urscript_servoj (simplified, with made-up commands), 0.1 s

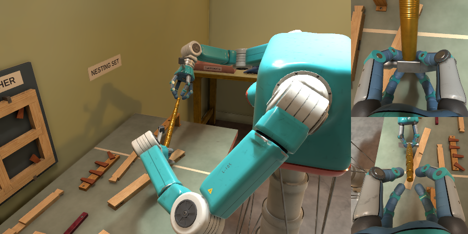R joints 48 50 -37 105 101 -69 93, 445 -113 1057, -1 75 -66, 74 -44 -51, 30, tips 0 -21 122, 21 0 122, 0 22 123, -20 0 122. L joints 30 34 -37 99 -108 65 -90, 440 96 880, 10 -67 -73, -69 -58 43, 28, tips 0 21 122, 21 0 121, 0 -21 121, -21 0 121. Torso joints 509. Base. Camera 70 853 1482, 34 -83 -45, -93 -36 -4
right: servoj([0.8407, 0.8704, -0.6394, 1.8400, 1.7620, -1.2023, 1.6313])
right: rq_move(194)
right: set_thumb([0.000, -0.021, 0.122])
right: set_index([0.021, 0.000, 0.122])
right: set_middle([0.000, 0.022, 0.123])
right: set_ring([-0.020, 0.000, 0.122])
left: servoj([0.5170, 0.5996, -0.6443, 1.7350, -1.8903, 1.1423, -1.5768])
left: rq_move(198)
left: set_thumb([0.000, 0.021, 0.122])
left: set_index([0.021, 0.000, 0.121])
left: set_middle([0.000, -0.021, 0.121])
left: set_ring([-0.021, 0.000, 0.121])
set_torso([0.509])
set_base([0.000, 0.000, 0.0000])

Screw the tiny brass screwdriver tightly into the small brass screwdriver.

right: servoj([0.8177, 0.9110, -0.5717, 1.8334, 1.8099, -1.2624, 1.2677])
right: rq_move(152)
right: set_thumb([0.000, -0.031, 0.123])
right: set_index([0.031, 0.000, 0.123])
right: set_middle([0.000, 0.033, 0.122])
right: set_ring([-0.032, 0.000, 0.123])
left: servoj([0.5133, 0.6016, -0.6389, 1.7381, -1.8810, 1.1368, -1.5834])
left: rq_move(229)
left: set_thumb([0.002, -0.007, 0.103])
left: set_index([-0.018, 0.008, 0.088])
left: set_middle([0.010, 0.008, 0.102])
left: set_ring([0.009, 0.010, 0.100])
set_base([0.000, 0.000, 0.0001])
